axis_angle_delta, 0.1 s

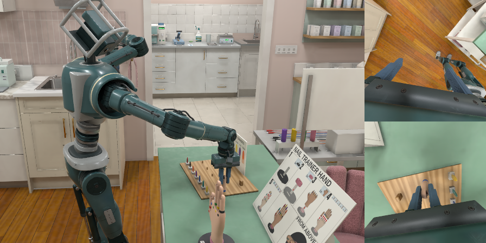R 437 -446 60, 1 1 -100, -97 23 0, 17. L 294 494 376, 0 0 -100, 0 -100 0, 110. Base. Camera -385 -1530 801, 46 82 -33, 87 -49 1

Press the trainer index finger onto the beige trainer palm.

right position: 0.0 0.0 0.0; gripper: 0.0
left position: 0.0 0.0 0.0
base: 0.0 0.0 0.0
